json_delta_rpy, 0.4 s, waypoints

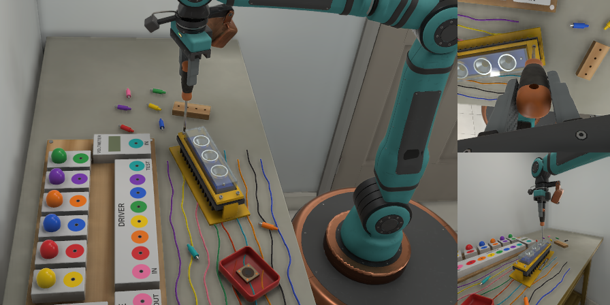R 642 -17 230, 0 0 -100, 34 -94 0, 32. Camera 772 1084 971, -17 -74 -65, -99 13 10

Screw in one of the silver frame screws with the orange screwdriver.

{"arm": {"position": {"x": 0.4, "y": -0.5, "z": 2.0}, "rotation": {"roll": 0.1, "pitch": 0.0, "yaw": 56.7}, "grip": 0.21}}
